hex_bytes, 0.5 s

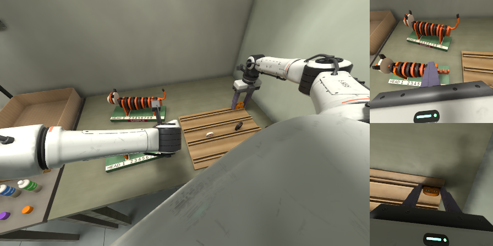R 314 548 602, 0 100 0, 97 0 25, 61. L -130 448 345, -35 70 63, 87 0 49, 0. Base. Head -38 49. Camera 588, 0 76 65, 100 0 0

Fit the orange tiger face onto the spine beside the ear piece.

8037FF804800800800E2B800800800800800800FFF800800800800800
